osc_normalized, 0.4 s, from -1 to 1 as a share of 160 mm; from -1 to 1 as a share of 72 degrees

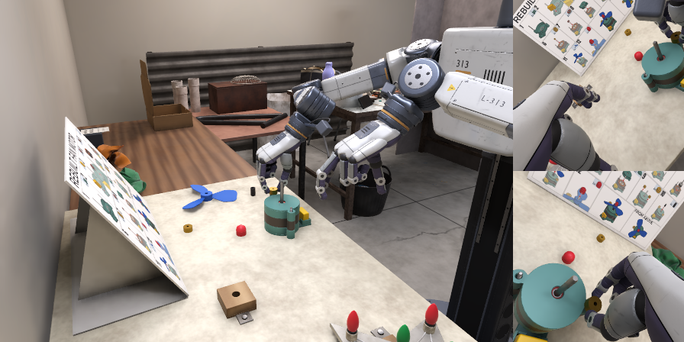R 585 -153 83, 3 0 -100, 98 -19 3, 7, tips 14 30 124, 16 61 125, 6 44 69, -10 40 61, -21 40 55. L 528 73 162, 0 0 -100, -94 34 0, 96, tips 15 11 123, 24 -104 125, 6 -104 125, -10 -40 66, -21 -39 60. Base. Camera 942 578 462, -36 -85 -38, -92 40 -2

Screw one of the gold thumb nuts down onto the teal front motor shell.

[-0.003, 0.002, 0.005, 0.003, -0.003, -0.169, 0.87, -0.018, -0.084, 0.023, -0.011, 0.090, 0.031, 0.001, 0.001, -0.004, 0.001, -0.001, -0.003, 0.000, 0.000, 0.000, 0.000, 0.000, 0.000, 0.000, 0.000, 0.000, -1.00, 0.000, 0.000, 0.000, 0.000, 0.000, 0.000, 0.000, 0.000, 0.000, 0.000, 0.000, 0.000, 0.000, 0.000, 0.000, 0.000, 0.000, 0.000]
